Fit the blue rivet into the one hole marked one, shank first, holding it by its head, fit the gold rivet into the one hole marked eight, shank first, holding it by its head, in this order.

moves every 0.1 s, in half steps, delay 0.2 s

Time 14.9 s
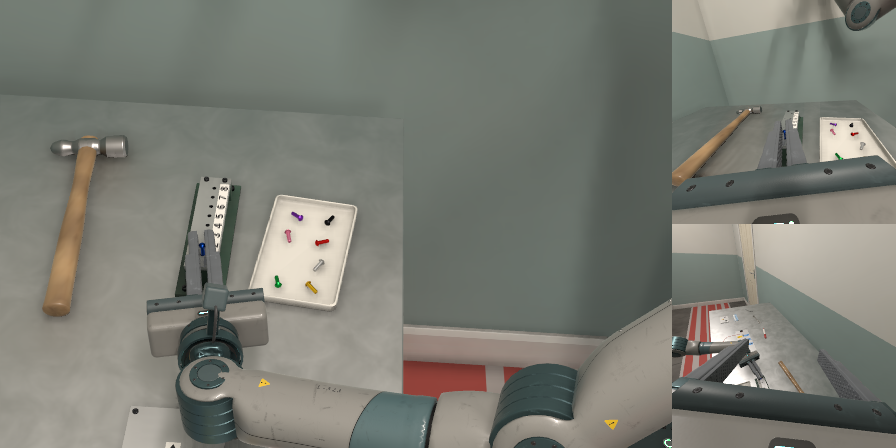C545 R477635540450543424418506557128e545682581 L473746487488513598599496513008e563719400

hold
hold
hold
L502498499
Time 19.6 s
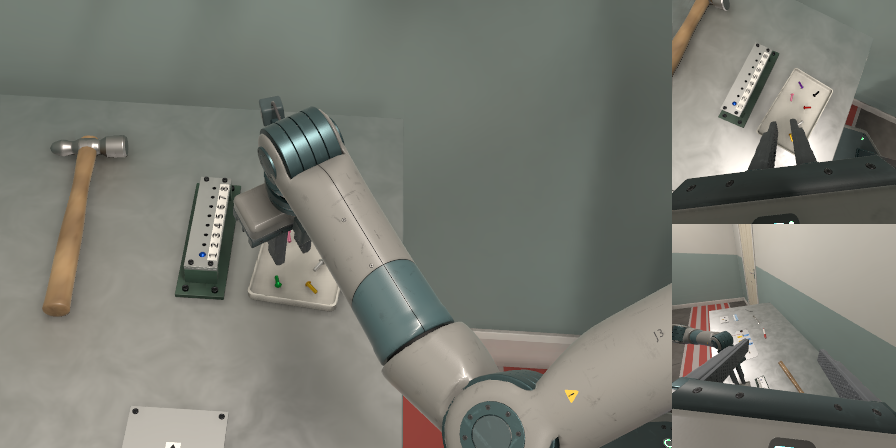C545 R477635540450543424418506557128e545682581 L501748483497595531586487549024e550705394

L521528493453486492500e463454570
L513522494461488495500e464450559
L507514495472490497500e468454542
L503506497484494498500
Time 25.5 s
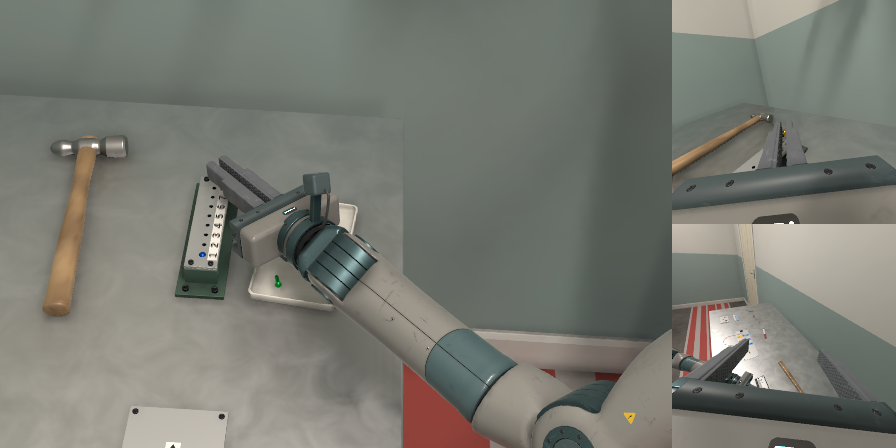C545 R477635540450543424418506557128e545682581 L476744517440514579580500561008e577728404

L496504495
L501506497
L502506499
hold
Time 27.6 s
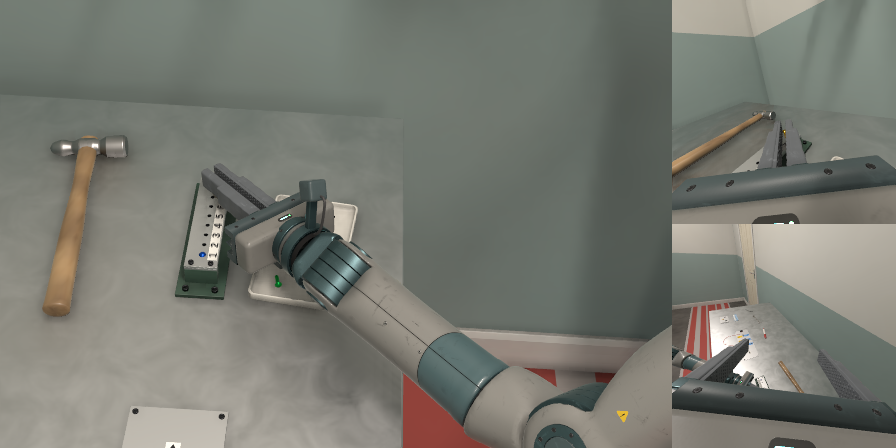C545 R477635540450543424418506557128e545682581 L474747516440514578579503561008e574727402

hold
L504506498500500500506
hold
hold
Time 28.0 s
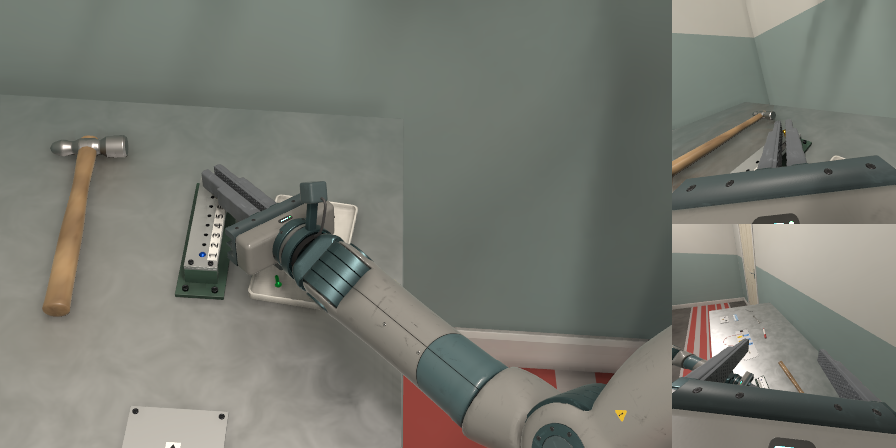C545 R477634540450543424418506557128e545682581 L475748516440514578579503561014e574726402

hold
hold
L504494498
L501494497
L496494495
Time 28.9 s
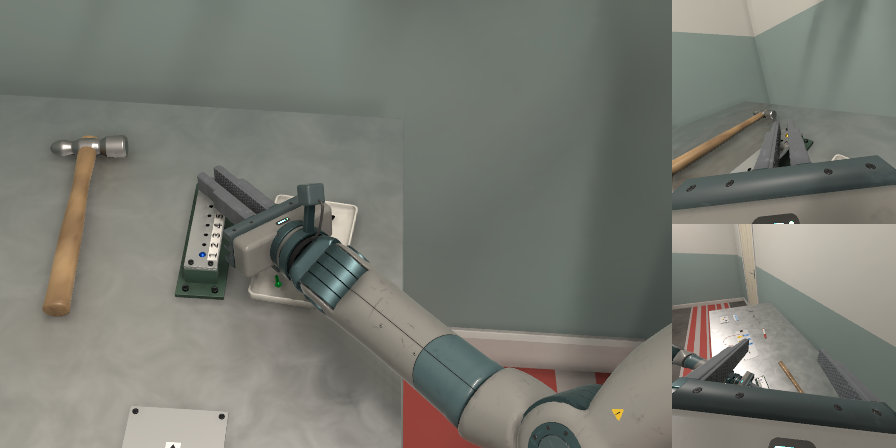C545 R477635540450543424418506557128e545682581 L473747515440514578579503561014e572725401

L498502496
hold
hold
hold
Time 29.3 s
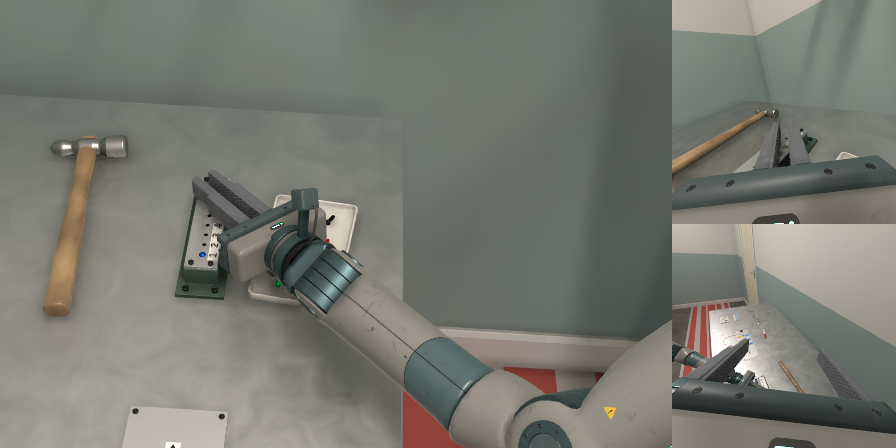C545 R477634540450543424418506557128e545682581 L472748514440514578579503561014e570724399

L504486500497500497500
L508472499494502496537e528518520
L516448491487502490500e552532534
L519430474478500485500e553530536
L529422455471498478500e541524530
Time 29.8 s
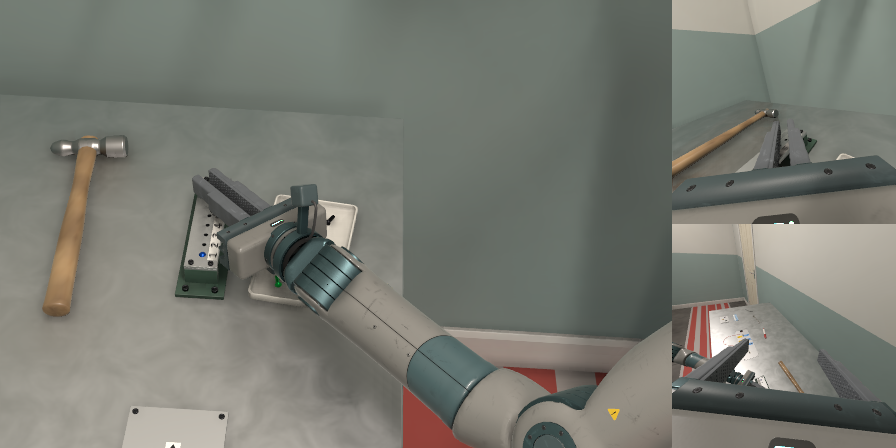C545 R477635540450543424418506557128e545682581 L473746515440516579580503560034e574727402

L532422438465496474500e514508513
L540432431461494471500e483490490
L541442433462494473500
L531462450472496481500
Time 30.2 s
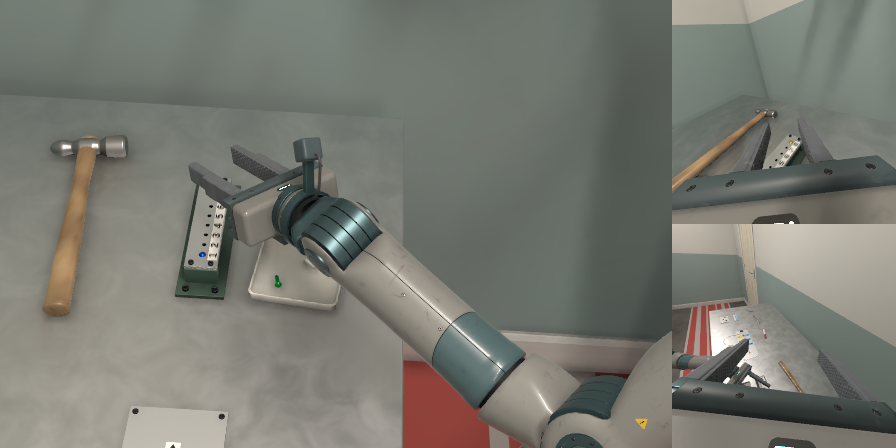C545 R477634540450542424418506557128e545682581 L477734509444535575581503559051e579729405

L519478472
hold
hold
hold
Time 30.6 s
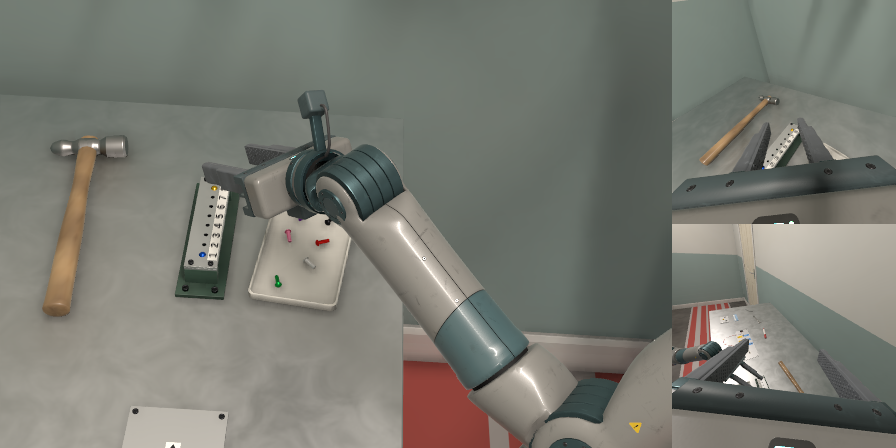C545 R477635540450543424418506557128e545682581 L482728502446551567579503561051e575727403

hold
L512502493492500492478
L523508488485498485500
L537514484477498477500
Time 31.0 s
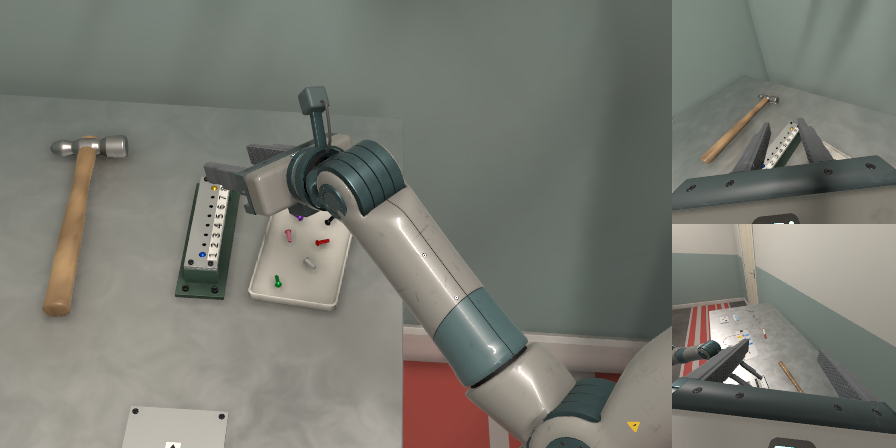C545 R477635540450543424418506557128e545682581 L482729501447553567580503560036e575727403

L544520481472496471500
L550524479469496468500
L551526476467496468500
L551530476464496467500
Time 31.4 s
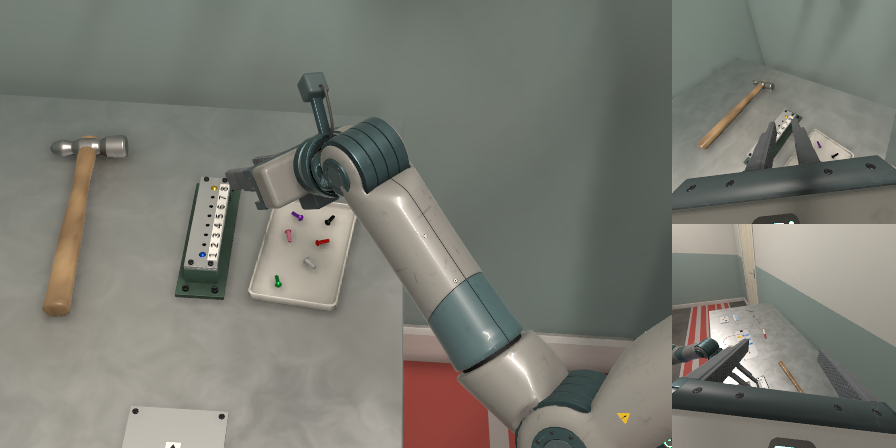C545 R477634540450543424418506557128e545682581 L488732499455568558579500562029e571724405

L549534477464496467500e454464520
L547536478464494467500e445456513
L543538479465494469500e440450508
L542542480465494469500e439446511
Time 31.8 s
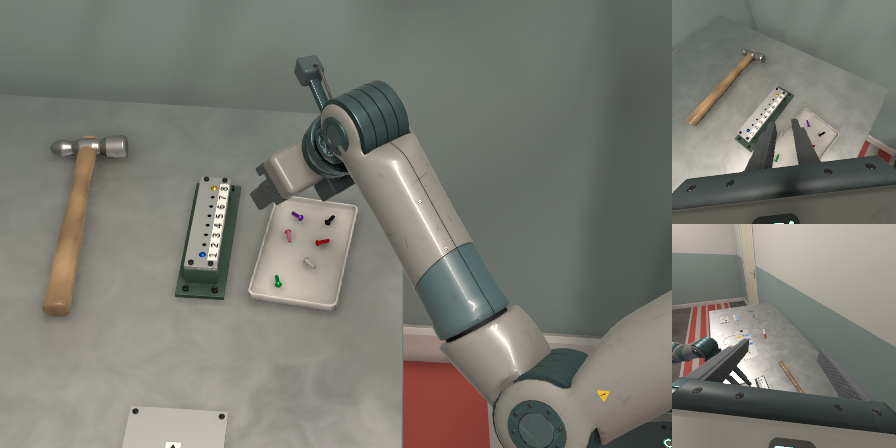C545 R477635540450543424418506557128e545682581 L496737496467584542577498564029e564720408

L538544482465494469500e442444516
L533548481464494467500e443442524
L530550483462494468500e446440532
L522548486463494470500e446436543
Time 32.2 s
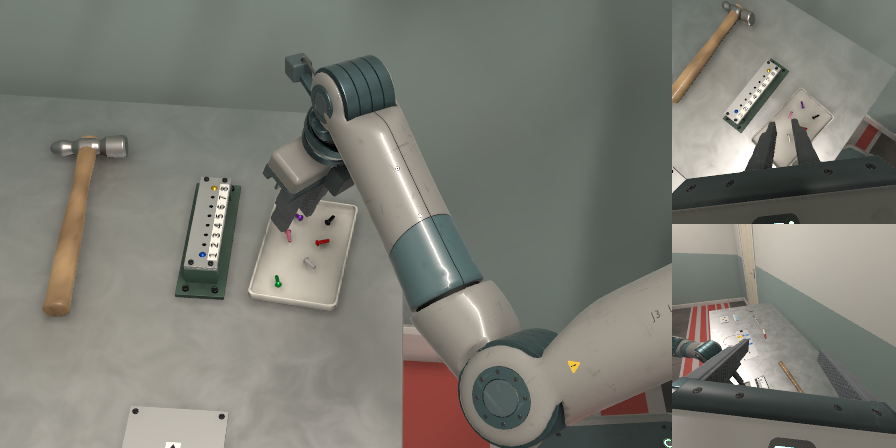C545 R477634540450543424418506557128e545682581 L502745493481595524574498567029e555711409

L516542491464494472500e450434550
L510530493473496477500e460442548
L507520495480496483500e471454539
L505510496
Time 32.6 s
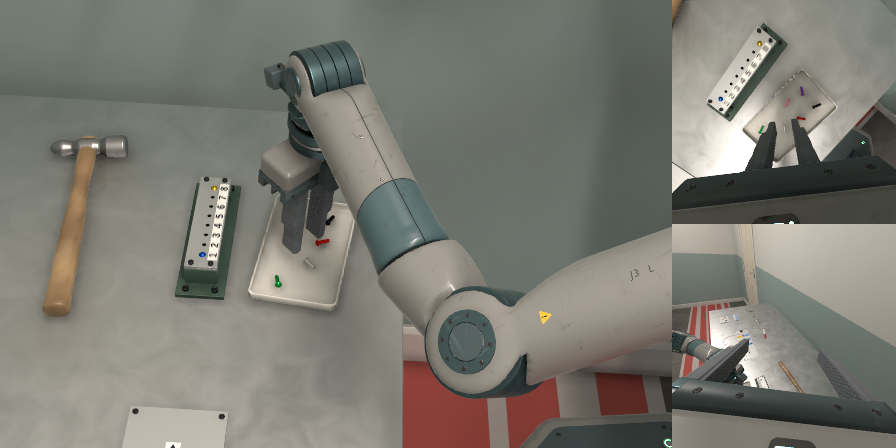C545 R477635540450543424418506557128e545682581 L505752492497600504572500569029e548702416

hold
hold
hold
L502498499500500500500
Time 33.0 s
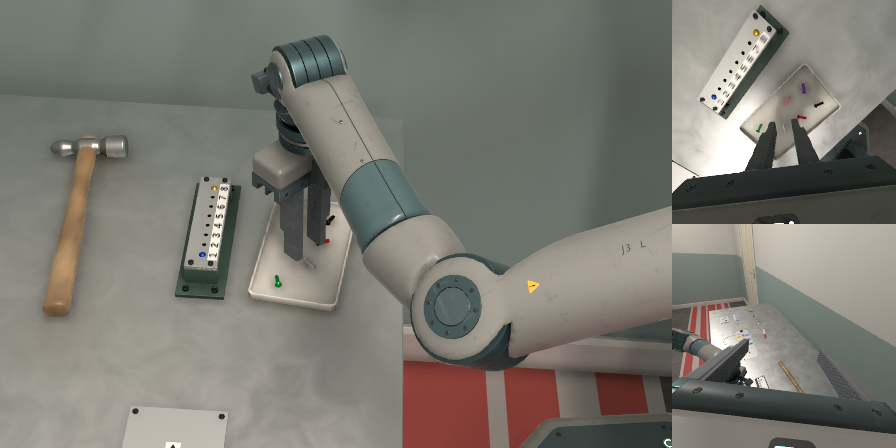C545 R477634540450543424418506557128e545682581 L505754491501600499571500570029e546699418

hold
hold
L499508498500500500497
L497518499500500500496e493490503
L497526499500500500497e492488501
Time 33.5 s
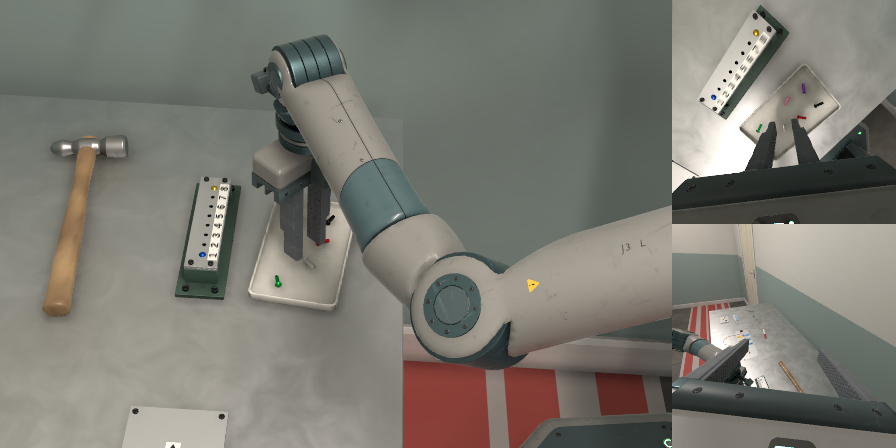C545 R477635540450543424418506557128e545682581 L505754492501600499571500570026e546698419

L499526498e491488499
L501520497500500500497e494492501
L501514497
L502506499500500500497
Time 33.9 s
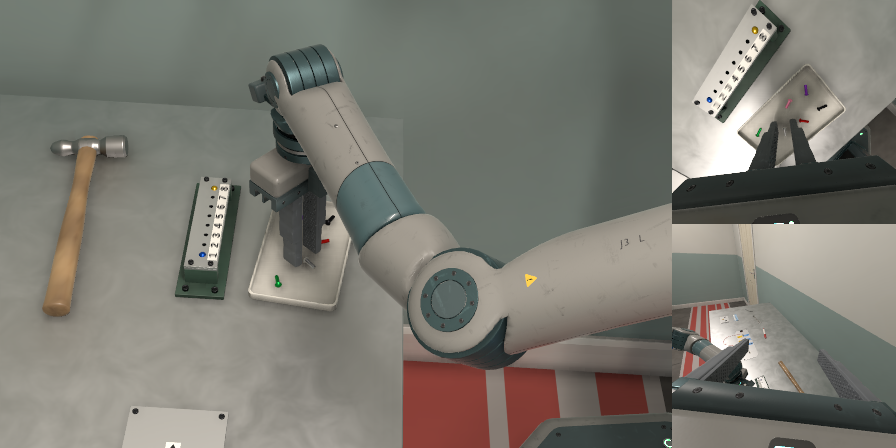C545 R477635540450543424418506557128e545682581 L504758492501600498571500570020e545697418

hold
hold
L502496499500500500497
hold
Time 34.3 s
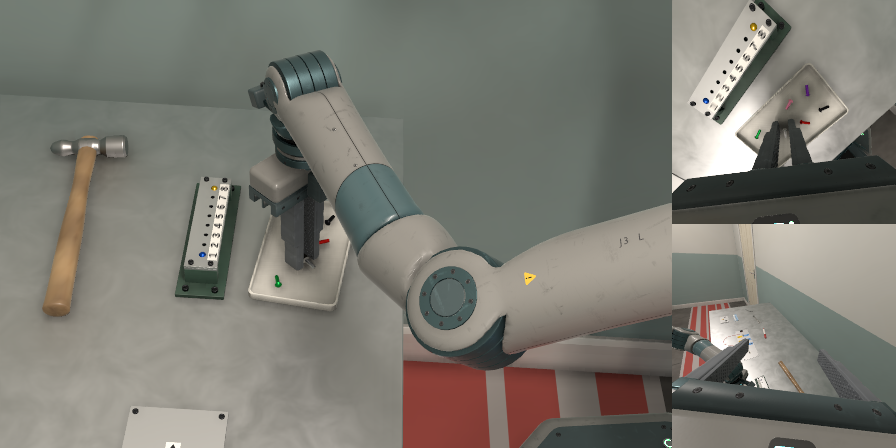C545 R477635540450543424418506557128e545682581 L504759492502600498571500570017e544697418

L503496497500500500497
L503498497
L503498497501500502497
hold
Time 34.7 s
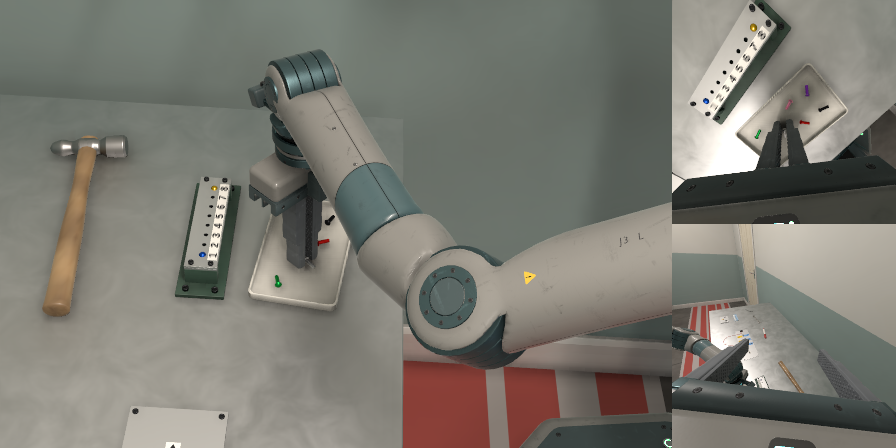C545 R477635540450543424418506557128e545682581 L504759492502600498571500570011e544697418

L502498499
hold
hold
L502498499500500500496
L502498499500502500500
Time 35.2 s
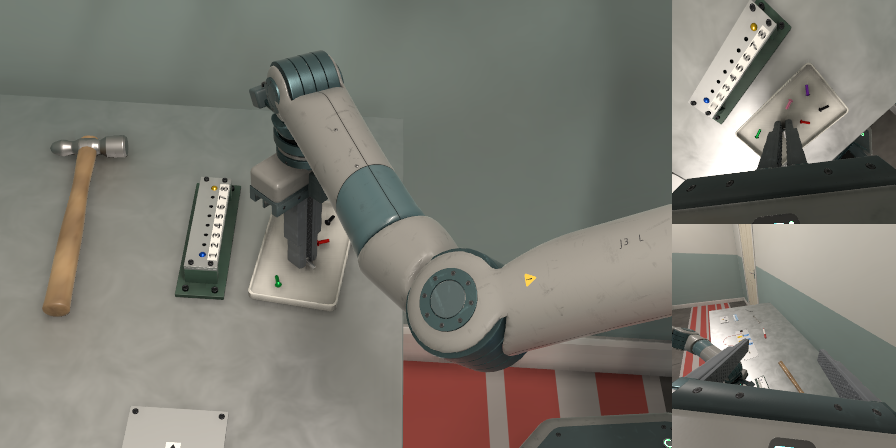C545 R477634540450543424418506557128e545682581 L504759492501600498571500570008e545697418

L504494498500506500500
L504490498500514500508
L507488497500536500500
L512488497500562500500
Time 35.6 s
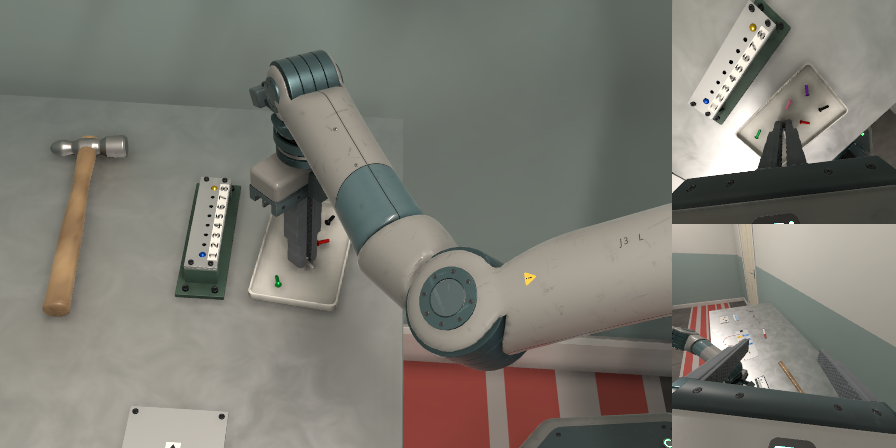C545 R477635540450543424418506557128e545682581 L504759492501600498573500569007e544697418

L514490496500584500500
L518492497499596498508e484478487
L518494497499602498500e484478487
L520496496499606498500e486478487
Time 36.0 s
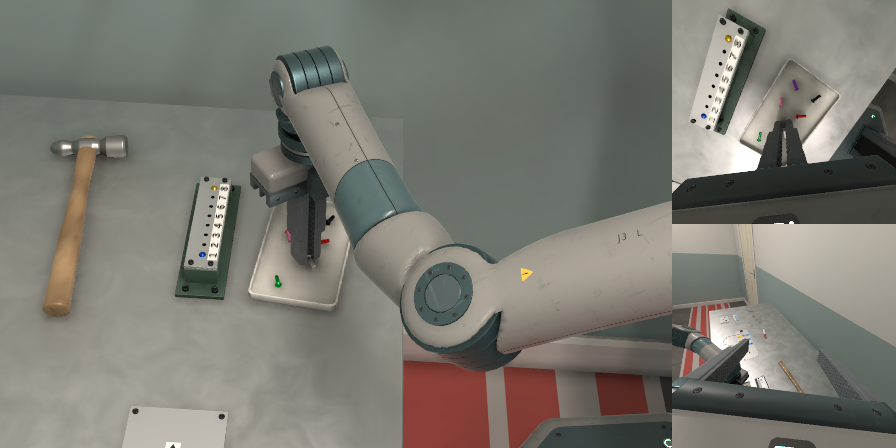C545 R477635540450543424418506557128e545682581 L506758492500600498591501541008e542693416

L520500496502606499500
L517502495502602499500
L517504493500590500500
L513506494499574498500
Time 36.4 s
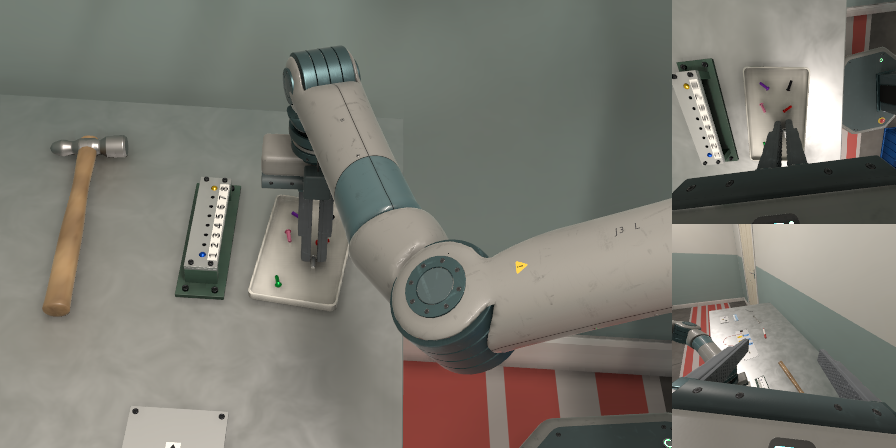C545 R477634540450543424418506557128e545682581 L508757491499600498599500483008e539690412

L509506496499550498500
L506506499
L504504498
hold
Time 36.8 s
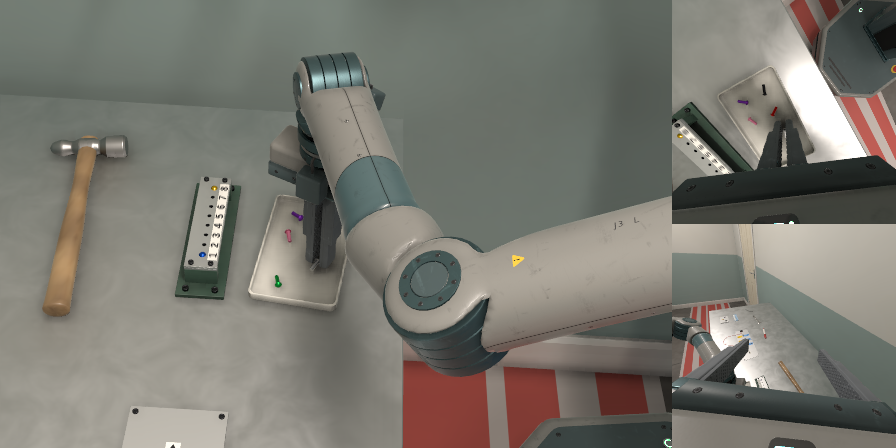C545 R477634540450543424418506557128e545682581 L510759491499600498585500447008e538688411

hold
hold
hold
L504498498501500502510
L504498498501500502508
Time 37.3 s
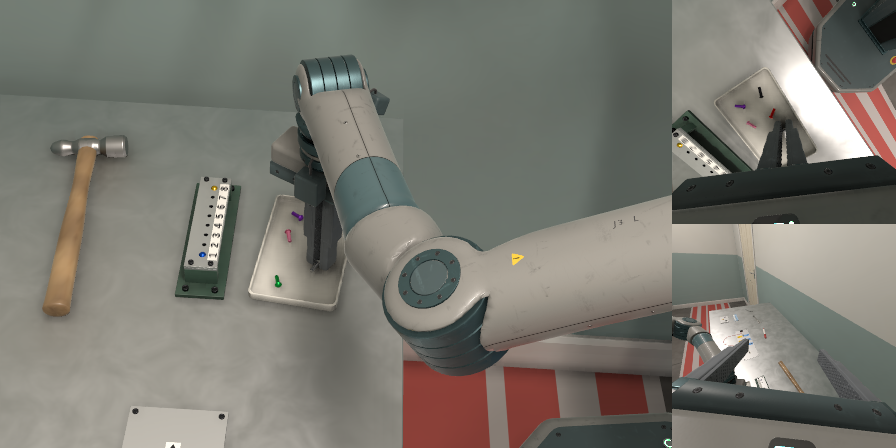C545 R477635540450543424418506557128e545682581 L510759491499600498583500445008e538688411

hold
L501492497
L501482497
L502464499502500504500
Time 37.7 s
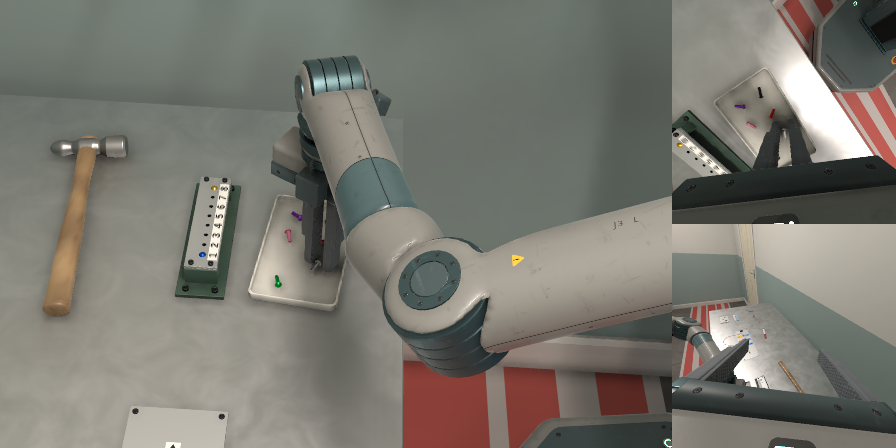C545 R477635540450543424418506557128e545682581 L510759491499600498583500445016e538688411

L504448498505500507534
L507428495511500515500e492488462
L511414491518500523500
L520408485524500531500
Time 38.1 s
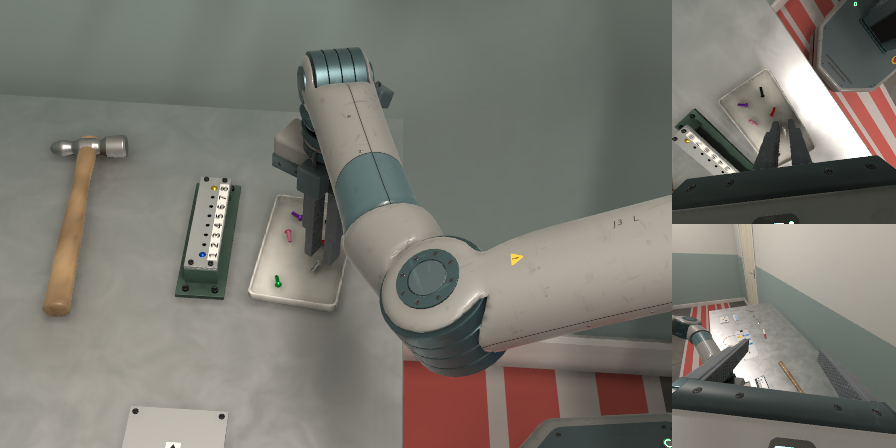C545 R477635540450543424418506557128e545682581 L510754491496600500583503445040e537686408

L526412480527500537500
L531422476527500538500
L534434477527500537500
L527456482520500526500
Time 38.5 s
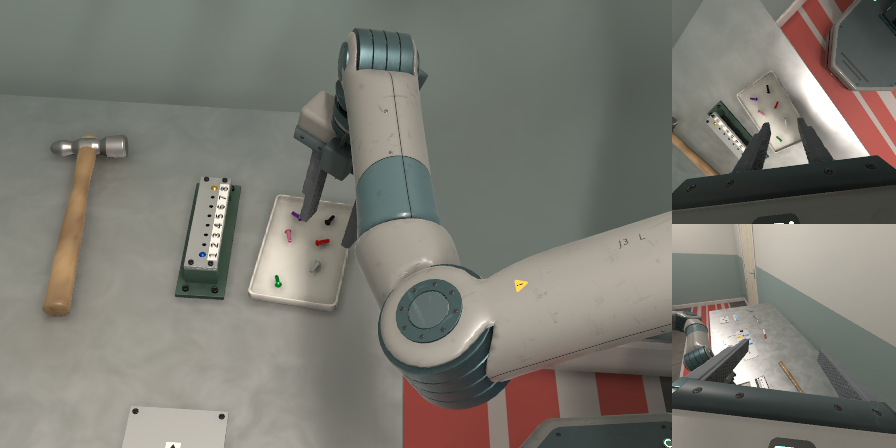C545 R477634540450543424418506557128e545682581 L513740488479597512581524447050e537685395

hold
hold
hold
hold
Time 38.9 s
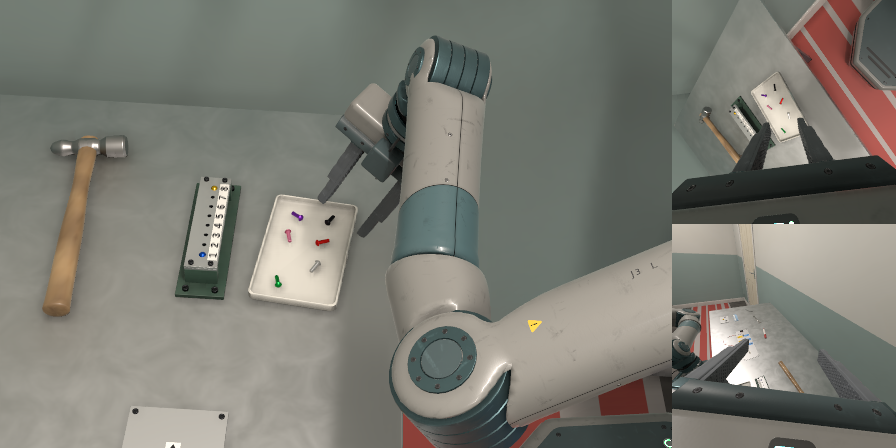C545 R477634540450543424418506557128e545682581 L517733486466591522576541450050e538686388

hold
hold
hold
hold
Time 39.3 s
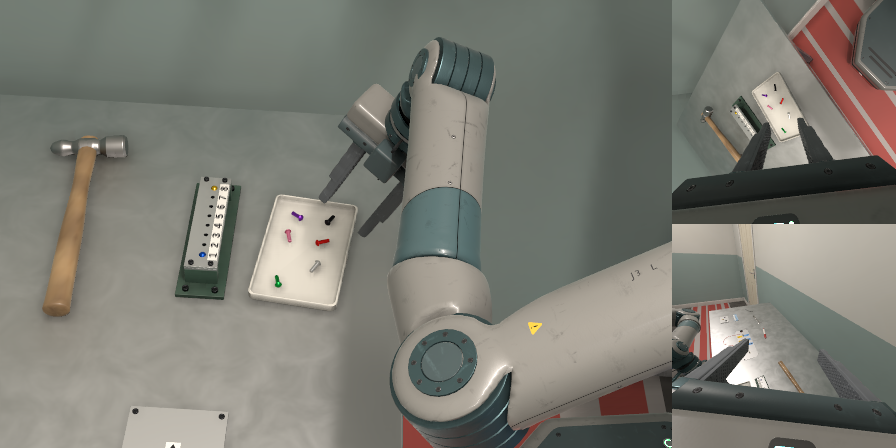C545 R477635540450543424418506557128e545682581 L517733486466591522576541450050e538687388

hold
hold
hold
hold
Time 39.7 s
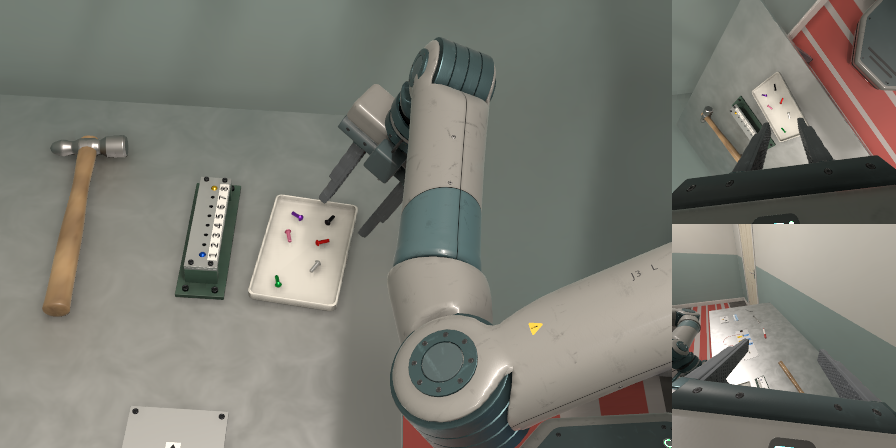C545 R477635540450543424418506557128e545682581 L517733486466591522576541450050e538686388

hold
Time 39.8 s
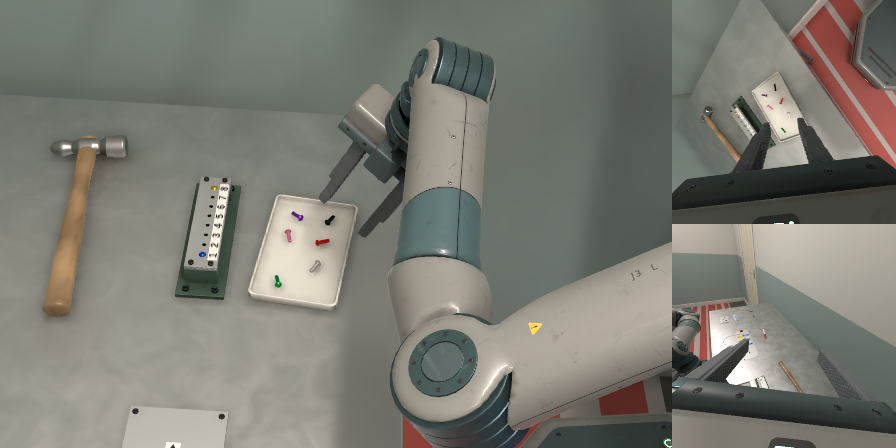C545 R477635540450543424418506557128e545682581 L517733486466591522576541450050e538686388

hold
hold
hold
hold
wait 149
done
